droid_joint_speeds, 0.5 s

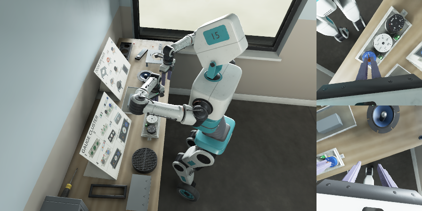R joints 98 34 -88 110 -82 93 81, 409 -110 125, 1 0 -100, -8 -100 0, 65. L joints 106 31 -109 115 99 -75 59, 383 101 61, 0 0 -100, 37 93 0, 12. Torso joints 350. Base. Camera -112 983 1225, 31 -58 -75, -87 -49 3

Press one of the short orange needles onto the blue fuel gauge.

[0.00, 0.00, 0.00, -0.02, 0.00, 0.00, -0.01, 0.50, -0.09, -0.01, -0.05, -0.02, -0.10, 0.06, 0.01, 0.95, 0.000, 0.000, 0.000, 0.000]
